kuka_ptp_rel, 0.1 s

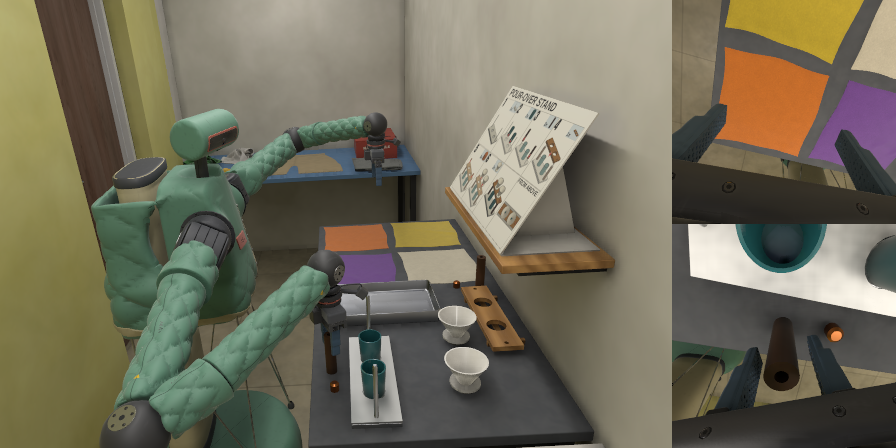R joints -28 76 39 144 90 -106 26, 407 -450 904, 0 0 -100, 35 -94 0, 47. L joints 108 66 -88 118 -75 102 -127, 636 352 1076, 0 0 -100, 0 -100 0, 110. Torso joints 539. Base. Camera 398 -1450 1626, 4 93 -38, 100 -6 -6

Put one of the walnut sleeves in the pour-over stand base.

R: PTP_REL {A1 -0.02, A2 0.01, A3 -0.08, A4 -0.05, A5 -0.02, A6 0.05, A7 -0.02}
R: GRIP(39.8)
